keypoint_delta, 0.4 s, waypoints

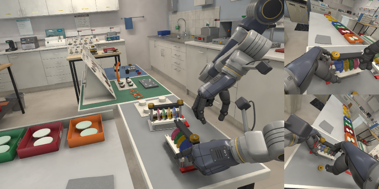R 192 296 537, 0 100 -1, -100 0 -4, 40, tips 15 19 124, 24 74 126, 6 74 125, -10 40 66, -22 39 59. L 121 377 477, -20 65 74, 97 1 25, 61, tips 16 4 125, 16 -98 126, 6 -45 63, -11 -43 56, -22 -42 51. Base. Camera 1274, -3 35 94, 100 8 0

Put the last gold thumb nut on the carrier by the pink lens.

R518569515505499509497500494t500500500i500501500m500500501r500500500l500500500 L500501503487500496516501503t505467501i500537501m500500500r500500500l500500500 B500500500
